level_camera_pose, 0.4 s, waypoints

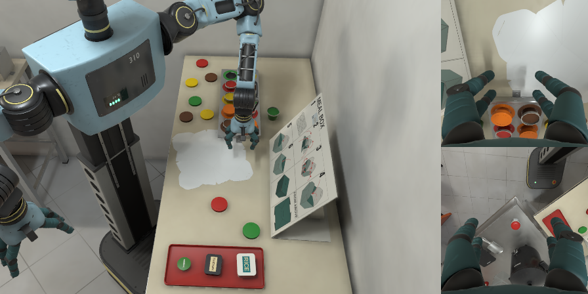R -392 761 366, 0 100 0, 66 0 75, 112, tips 19 -66 131, 19 66 131, -19 66 131, -19 -66 131. L 80 1059 914, 0 100 0, -100 0 4, 64, tips 19 40 131, 19 -40 131, -19 -40 131, -19 40 131. Base. Camera 1134, 0 76 64, 100 0 0
R402690342500600500566500575112t500500500i500500500m500500500r500500500 L520765478500600500400500504064t500500500i500500500m500500500r500500500 B500500500

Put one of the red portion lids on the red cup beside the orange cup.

R402690341500600500566500575112 L507765441500600499400500504064t500501500m500499500
